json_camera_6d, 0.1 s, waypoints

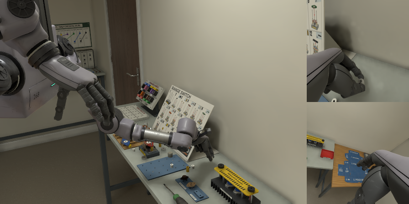R -153 30 645, 4 94 33, 99 0 -12, 96, tips 15 -12 123, 26 105 124, 5 106 125, -16 106 122, -40 102 103. L 258 247 1327, 42 89 15, -27 28 -92, 1, tips 14 -34 125, 21 -57 127, 5 -43 67, -12 -41 59, -27 -39 54. Base. Camera 752, -4 -94 -33
{"right": {"position": [-0.153, 0.030, 0.645], "rotation": [0.111, -0.336, 0.935, 0.993, -0.001, -0.118], "gripper": 0.096, "thumb": [0.015, -0.012, 0.123], "index": [0.026, 0.105, 0.124], "middle": [0.005, 0.106, 0.125], "ring": [-0.016, 0.106, 0.122], "little": [-0.040, 0.102, 0.103]}, "left": {"position": [0.258, 0.247, 1.327], "rotation": [0.867, -0.348, -0.357, -0.267, 0.280, -0.922], "gripper": 0.001, "thumb": [0.014, -0.034, 0.125], "index": [0.021, -0.057, 0.127], "middle": [0.005, -0.043, 0.067], "ring": [-0.012, -0.041, 0.059], "little": [-0.027, -0.039, 0.054]}, "base": [0.000, 0.000, 0.000]}

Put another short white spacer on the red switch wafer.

{"right": {"position": [-0.153, 0.030, 0.645], "rotation": [0.111, -0.336, 0.935, 0.993, -0.001, -0.118], "gripper": 0.096, "thumb": [0.015, -0.012, 0.123], "index": [0.026, 0.105, 0.124], "middle": [0.005, 0.106, 0.125], "ring": [-0.016, 0.106, 0.122], "little": [-0.040, 0.102, 0.103]}, "left": {"position": [0.258, 0.233, 1.321], "rotation": [0.867, -0.348, -0.357, -0.267, 0.281, -0.922], "gripper": 0.000, "thumb": [0.016, -0.043, 0.123], "index": [0.020, -0.049, 0.124], "middle": [0.005, -0.043, 0.068], "ring": [-0.012, -0.041, 0.060], "little": [-0.027, -0.039, 0.055]}, "base": [0.000, 0.000, 0.000]}
